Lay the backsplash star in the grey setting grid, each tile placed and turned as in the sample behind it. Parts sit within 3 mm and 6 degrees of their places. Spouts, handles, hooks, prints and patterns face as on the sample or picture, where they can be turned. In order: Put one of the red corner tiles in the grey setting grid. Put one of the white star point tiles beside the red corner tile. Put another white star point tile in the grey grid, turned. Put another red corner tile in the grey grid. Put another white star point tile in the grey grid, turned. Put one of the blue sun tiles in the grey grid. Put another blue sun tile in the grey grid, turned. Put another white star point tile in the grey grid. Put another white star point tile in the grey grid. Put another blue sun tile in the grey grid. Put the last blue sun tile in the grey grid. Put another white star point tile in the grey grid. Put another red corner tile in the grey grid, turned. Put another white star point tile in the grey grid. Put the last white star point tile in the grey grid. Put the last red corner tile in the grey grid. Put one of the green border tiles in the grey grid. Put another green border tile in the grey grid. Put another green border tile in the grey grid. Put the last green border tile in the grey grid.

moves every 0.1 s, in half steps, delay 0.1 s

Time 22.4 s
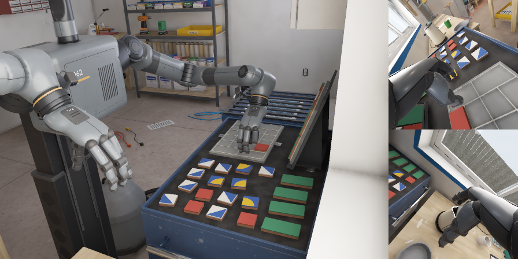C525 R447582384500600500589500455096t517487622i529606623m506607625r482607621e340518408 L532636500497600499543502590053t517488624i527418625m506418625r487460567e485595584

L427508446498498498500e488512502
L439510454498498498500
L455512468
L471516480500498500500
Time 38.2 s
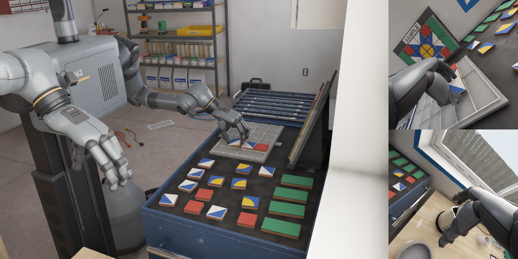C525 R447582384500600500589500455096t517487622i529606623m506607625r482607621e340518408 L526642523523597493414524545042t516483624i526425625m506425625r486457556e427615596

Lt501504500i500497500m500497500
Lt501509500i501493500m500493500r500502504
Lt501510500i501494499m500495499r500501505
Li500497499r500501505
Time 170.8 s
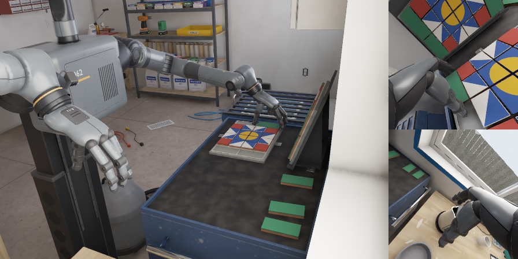C525 R447582385500600500589500455096t517487622i529606623m506607625r482607621e340518408 L564644557502600498410503544096t516512622i529396624m506395624r487460564e461587609

L500482498r500500502
L494470487
L488464471
L479470442
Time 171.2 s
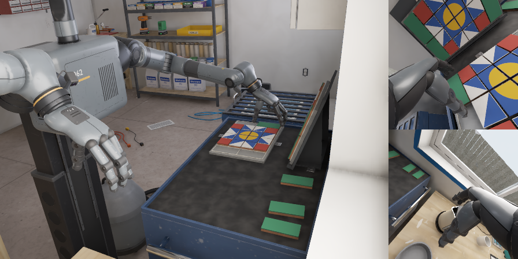C525 R447582385500600500589500455096t517487622i529606623m506607625r482607621e340518408 L563639555502600498410503544096t516512622i529395624m506395624r487460566e461586610

L470482418
L466492408502498502500
L466496406
L466500406
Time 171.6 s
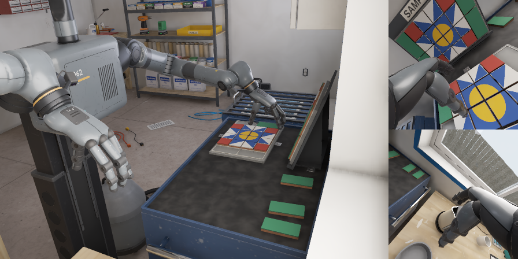C525 R447582385500600500589500455096t517487622i529606623m506607625r482607621e340518408 L556635538502600499410502543096t516512622i529395624m506395624r487460566e463588607

L464500406
L464500406498498500500
L464500406
L464500406500498500500
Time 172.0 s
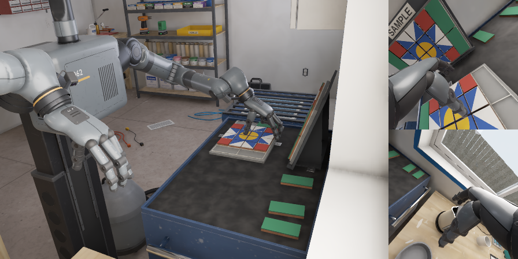C525 R447582385500600500589500455096t517487622i529606623m506607625r482607621e340518408 L548636517502600499409502542096t516512622i529395624m506395624r487460566e468595600

L466500406
L466500408
L464500408
L464500406500498500500
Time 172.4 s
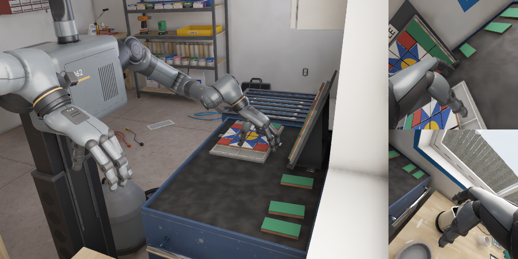C525 R447582384500600500589500455096t517487622i529606623m506607625r482607621e340518408 L541635496502600499409502542096t516512622i529395624m506395624r487460566e475603588

L468500406e530520429
L484502405
L505502408
L537504424500498502500
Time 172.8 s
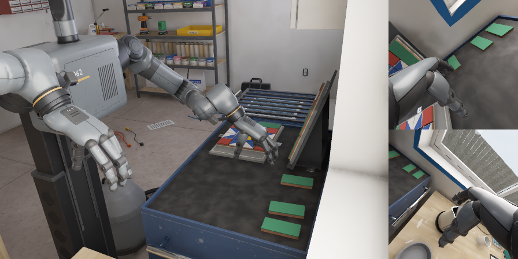C525 R447582384500600500589500455096t517487622i529606623m506607625r482607621e340517408 L536636475502600500409502541096t516512622i529395624m506395624r487460566e482608572

L568506441
L588506463
L596506478
L587508487
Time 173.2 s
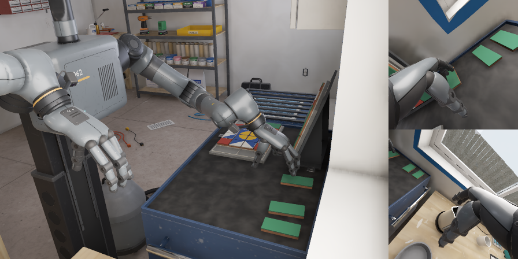C525 R447582384500600500589500455096t517487622i529606623m506607625r482607621e340517408 L551637463501600500408500540096t516512622i529395624m506395624r487460566e489606556

L572512492498498498500
L548514495
L528514498
L512510502
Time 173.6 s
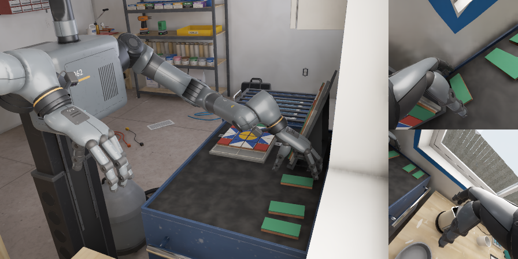C525 R447582384500600500589500455096t517487622i529606623m506607625r482607621e340518408 L564639461501600500408501539096t516512622i529395624m506395624r487460566e493602548

L503504504500500500500
hold
hold
L502514500
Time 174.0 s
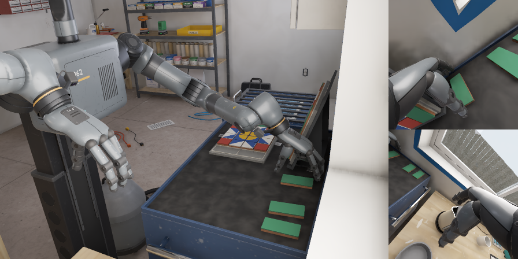C525 R447582385500600500589500455096t517487622i529606623m506607625r482607621e340518408 L565640461501600500408501539096t516512622i529395624m506395624r487460566e493602547

L502528500
L500528500e498502502
L500518502
L500508502
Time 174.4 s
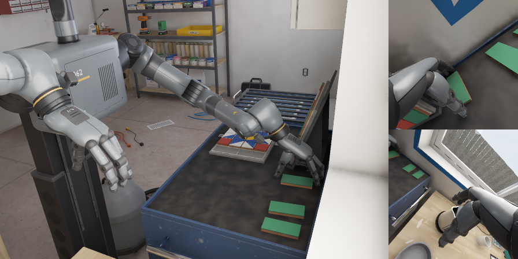C525 R447582384500600500589500455096t517487622i529606623m506607625r482607621e340518408 L566645461501600500408501539096t516512622i529395624m506395624r487460566e492603547

hold
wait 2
Lt500495501i499508501m500506500
Lt500489501m500511500
Li499507501m500512500
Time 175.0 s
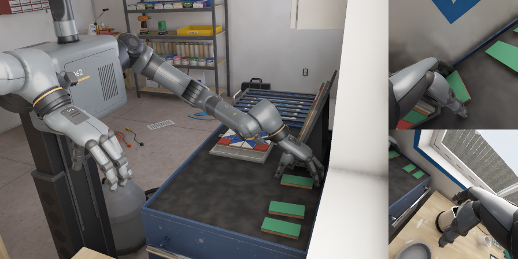C525 R447582384500600500589500455096t517487622i529606623m506607625r482607621e340518408 L566646461501600500408501539096t516511622i529397624m506396624r487460566e492603547

Lt500499500i500499500m500505500
Lt500496501i500503500m500501500
Lt500491502i500506501m500503500r500499498
Lt501488502r500500497
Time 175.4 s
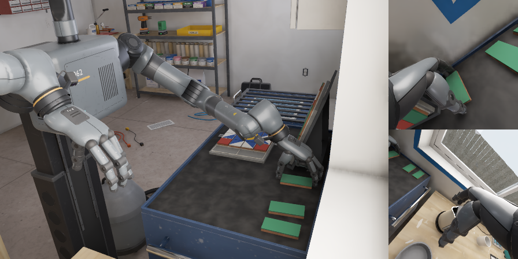C525 R447582384500600500589500455096t517487622i529606623m506607625r482607621e340518408 L566646461501600500408501539088t516507623i528402624m506402624r487460566e492603547

Lt501488502i500505501m500505500
L500492500i500506501r500500497
L500482500r500500497
L496468503
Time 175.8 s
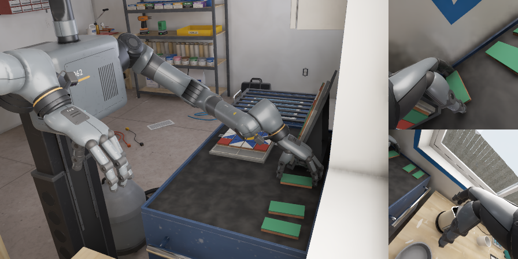C525 R447582384500600500589500455096t517487622i529606623m506607625r482607621e340518408 L566645461501600500408501539087t517505623i528402625m506402624r487460563e492603547

L489454506r500500497
L466452517500500498500
L434464534499502496500
L414480551r500499498
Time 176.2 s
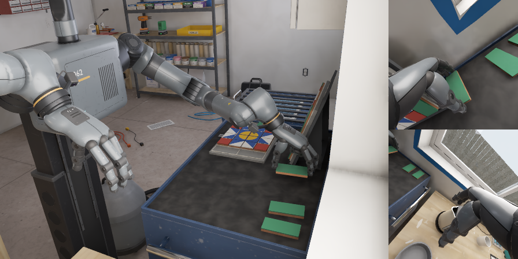C525 R448582384500600500589500455096t517487622i529606623m506607625r482607621e340518408 L560636463502600499408502539087t517505623i528402625m506402624r487460559e493602551

L412490561502502498500e465518580
L424498572502502498500e462510586
L444502587502502498500t500489502r500499499e457502593
L468504600502502498500e454492598
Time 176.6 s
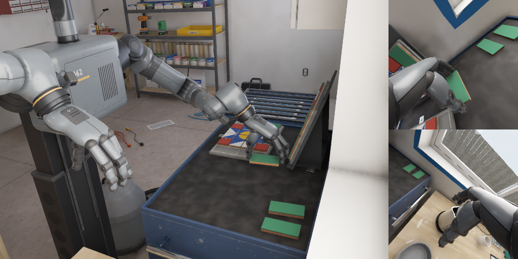C525 R447582385500600500589500455096t517487622i529606623m506607625r482607621e340517408 L543634478505600499409505541087t517505623i528402625m506402624r487459558e485606568

L487502605502502498500e453480596
L498502607502502498500e453470594
L502502609502502498500
L504502609502502498500
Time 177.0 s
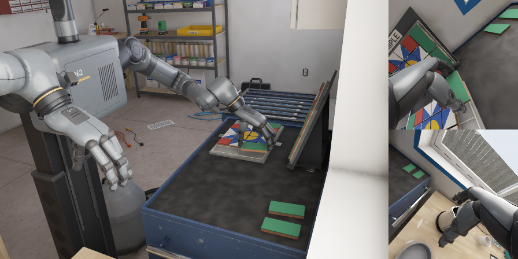C525 R447582385500600500589500455096t517487622i529606623m506607625r482607621e340518408 L540635501507600500410507542087t516505624i528402625m506402624r487458557e474602589

L505502606502502498500
L505502606502502498500
L505502606502502498500
L505502606501502496500
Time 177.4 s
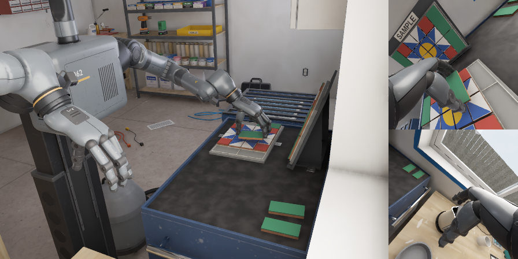C525 R447582384500600500589500455096t517487622i529606623m506607625r482607621e340518408 L541635525509600500410508544087t516505624i528402625m506402624r487458557e461592606

L505502606
L505502606502502498500
L505502606502502498500e444452530
L505504600501502496500
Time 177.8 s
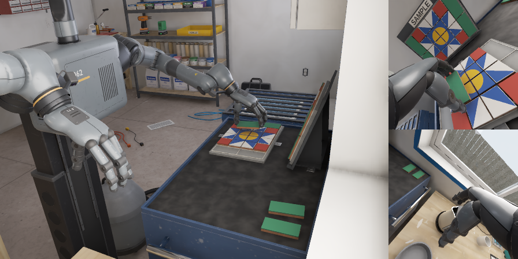C525 R447582385500600500589500455096t517487622i529606623m506607625r482607621e340518408 L542636549512599500411511545087t516505624i528402625m506402624r487458557e447582616

L505506586
L504508566
L502510542
L502508524
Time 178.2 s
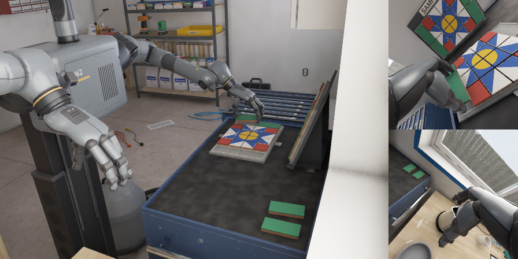C525 R447582385500600500589500455096t517487622i529606623m506607625r482607621e340518408 L543637566514599500412512546087t516505624i528402625m506402624r487458557e439575619

hold
hold
L498500498
hold
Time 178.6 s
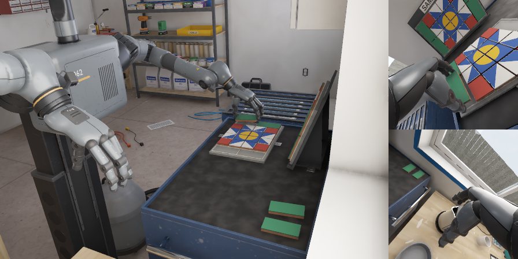C525 R447582385500600500589500455096t517487622i529606623m506607625r482607621e340518408 L543638568514599500412512546087t516505624i528402625m506402624r487458557e438574620

L498506500498500498500
L498514502
L498518502498498500500t502490502r500499499
L500516500498498500500
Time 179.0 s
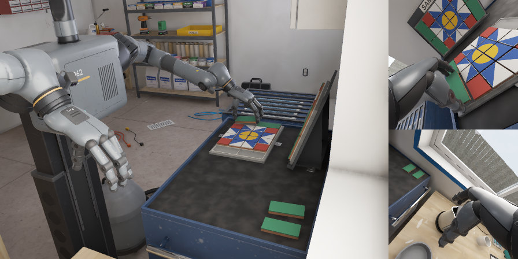C525 R447582385500600500589500455096t517487622i529606623m506607625r482607621e340518408 L543640568514599499412513545087t516505624i528402625m506402624r487458557e437575619

L498510498
L496504499
L494500501498498500500
L496500501496498501500t500489501
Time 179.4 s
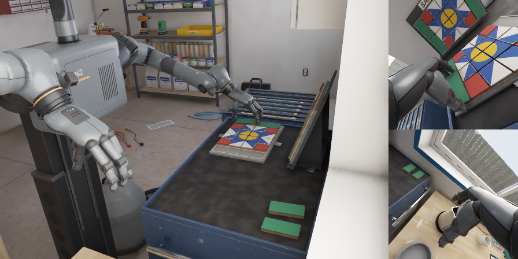C525 R447582385500600500589500455096t517487622i529606623m506607625r482607621e340518408 L543642568514599499411513544087t517505624i528402625m506402624r486457556e437577619

L498502500496498503500
L498502502496500503500
L500500502496500503500
hold
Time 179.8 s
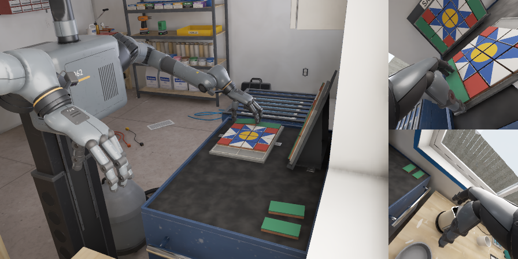C525 R447582384500600500589500455096t517487622i529606623m506607625r482607621e340518408 L542642568513599496411513543086t516505623i528402624m506402624r486457556e436577619

hold
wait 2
L498500500
hold
hold
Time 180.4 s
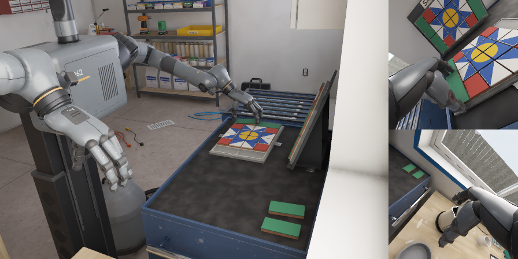C525 R447582384500600500589500455096t517487622i529606623m506607625r482607621e340518408 L542642568512599495411513543086t516505623i528402624m506402624r486457556e437576619

Lt501495501i500503501m500503501
Lt501500500i500501500m500501500
Lt500501500i500499500m500499500
Lt500502500i500499500m500499500
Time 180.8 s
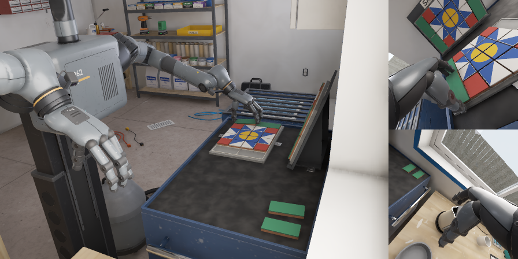C525 R447582385500600500589500455096t517487622i529606623m506607625r482607621e340518408 L542642568512599495411513543088t516506623i528401624m506401624r486457556e437576619

Lt500502500i500498500m500498500
Lt500503500i500498500m500497500
Lt500505499i500497500m500494500r500501504
Lt501504499i500497500m500496500r500503506
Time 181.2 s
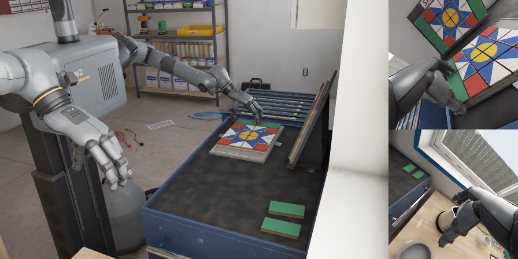C525 R447582385500600500589500455096t517487622i529606623m506607625r482607621e340518408 L542642568512599495411513543094t516509623i529398624m506398624r486457556e436576619

Li500497500r500503507
Lt501500500i500499500r500501506
L498496500r500500504
L498488500r500500503
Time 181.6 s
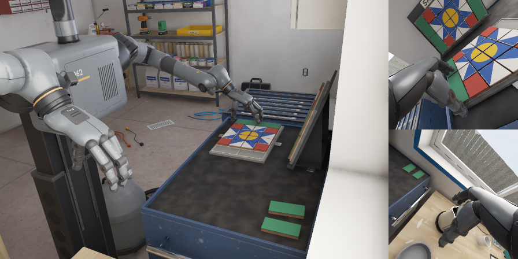C525 R447582385500600500589500455096t517487622i529606623m506607625r482607621e340518408 L542642568512599495411513543096t517512622i529396624m506395624r487460564e436576619

L498478488
L499470468
L499472441
L498482415500498502500e533524489
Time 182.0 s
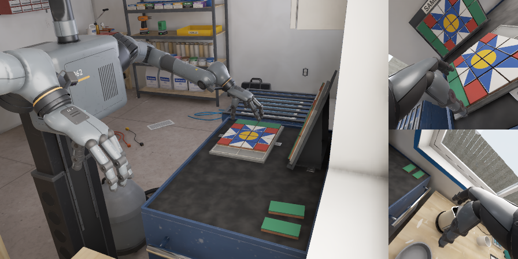C525 R447582385500600500589500455096t517487622i529606623m506607625r482607621e340518408 L542637563512599495411513543096t517511622i529395624m506395624r487460566e437576619

L496492402e546530483
L495498398500498502500
L495498398500498502500
L495498398500498502500
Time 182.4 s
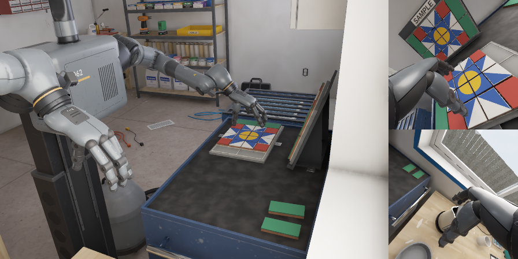C525 R447582384500600500589500455096t517487622i529606623m506607625r482607621e340518408 L541636542510599496410511542096t517511622i529395624m506395624r487460566e446582616

L495500400500498502500
L495500400500498502500
L495500398500498502500
L497500397500498502500
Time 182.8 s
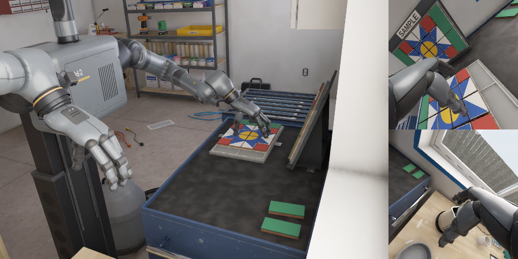C525 R447582385500600500589500455096t517487622i529606623m506607625r482607621e340518408 L540636519509600497409509540096t517511622i529395624m506395624r487460566e459592607

L501500399499498504500
L503500398
L505500398500500502500
L510500400500498502500
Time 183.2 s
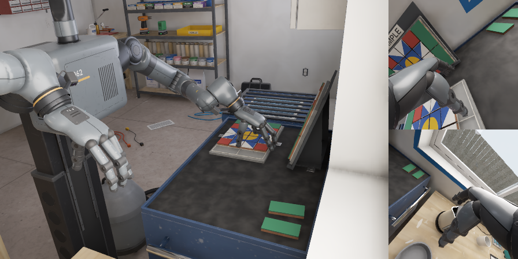C525 R447582385500600500589500455096t517487622i529606623m506607625r482607621e340518408 L540636497507600498408507539096t517511622i529395624m506395624r487460566e473602591

L512502399
L513502399500498502500
L513502399500498502500
L513502399500498502500
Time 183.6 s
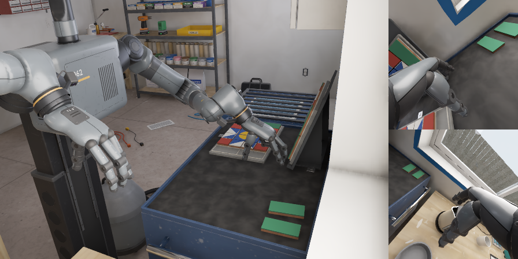C525 R447582384500600500589500455096t517487622i529606623m506607625r482607621e340518408 L543636474505600499407505537096t517511622i529395624m506395624r487460566e483607570

L514502401500498502500e529492407
L514502401498498502500e525484407
L514502401498498502500
L514504401
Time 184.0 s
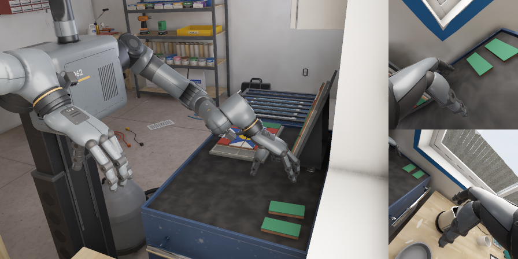C525 R447582384500600500589500455096t517487622i529606623m506607625r482607621e340518408 L546637452503600499407503536096t517511622i529395624m506395624r487460566e490606548

L513506407500498500500
L510508420500498502500
L507512440
L505516467
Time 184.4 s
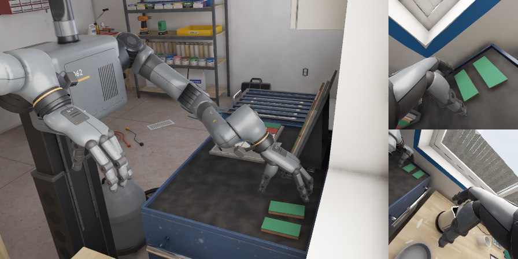C525 R447582384500600500589500455096t517487622i529606623m506607625r482607621e340518408 L549638432501600501406501535096t517511622i529395624m506395624r487460566e491601527

L504512485
hold
L500502500
hold
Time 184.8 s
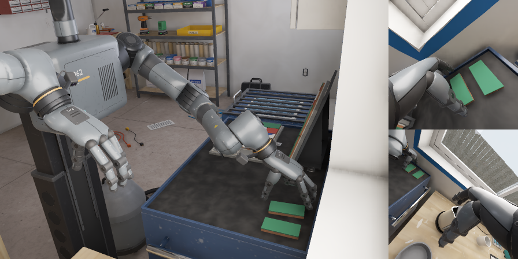C525 R447582385500600500589500455096t517487622i529606623m506607625r482607621e340518408 L549640429501600500406501535096t517511622i529395624m506395624r487460566e490599522

hold
hold
hold
L502500502
hold
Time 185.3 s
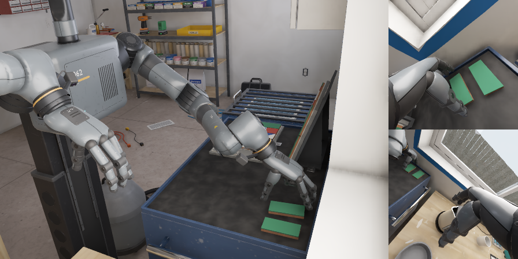C525 R447582384500600500589500455096t517487622i529606623m506607625r482607621e340518408 L549640429501600500406501535096t517511622i529395624m506395624r487460566e490599522

hold
hold
L500512500
L500526502
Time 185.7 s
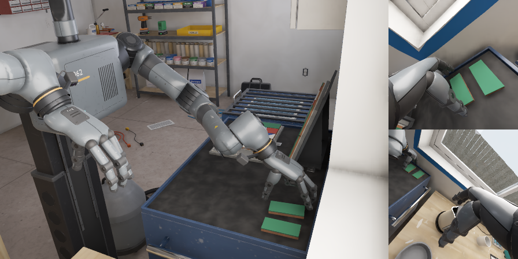C525 R447582384500600500589500455096t517487622i529606623m506607625r482607621e340518408 L549640429501600500406501535096t517511622i529395624m506395624r487460566e490599522

L500528502
L500520500
L500510500
hold
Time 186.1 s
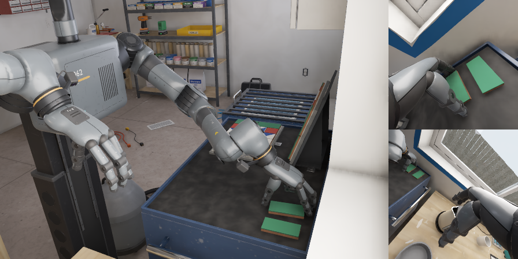C525 R447582384500600500589500455096t517487622i529606623m506607625r482607621e340518408 L549646429501600500406501535096t517511622i529395624m506395624r487460566e489600522

hold
Lt500493501i500502501m500503500
Lt500491501i499508501m500509500
Lt500492501i499512501m500513500
hold
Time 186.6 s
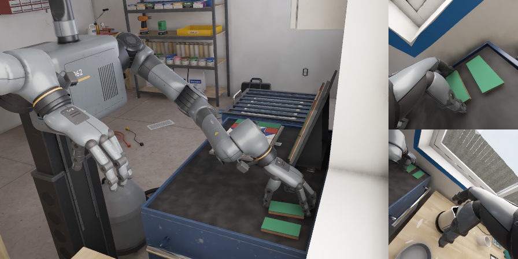C525 R447582384500600500589500455096t517487622i529606623m506607625r482607621e340518408 L550646429501600500406501535089t517505623i528400626m506400624r487460566e489601522

Lt500494501i500498499m500498500
L500500500t500488502i501497500m500498500r500500497
L500498500t500486503m500499501
L500490500t500489501i500505501m500506500r500500497
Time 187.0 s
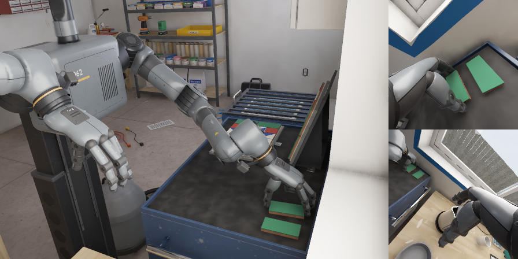C525 R447582384500600500589500455096t517487622i529606623m506607625r482607621e340518408 L550646429501600500406501535088t517503624i529399625m506399624r487460565e489601522

L500478502t500492501i500507502m500508501r500500497
L499464506498500500500r500500497
L496454517t501491501r500500497
L493460548498502500500t501490501i500504501m500505500r500500497e514506555
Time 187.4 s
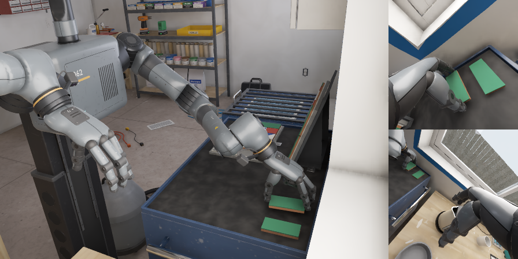C525 R447582384500600500589500455096t517487622i529606623m506607625r482607621e340518408 L549640430501600499406502535087t517503624i528400625m506400625r487460561e490600523

L490470580498504500500e511518585
L486484597498504500500r500499498e500526599
L486496599498504500500e492526598
L486502597498504500500e484522599
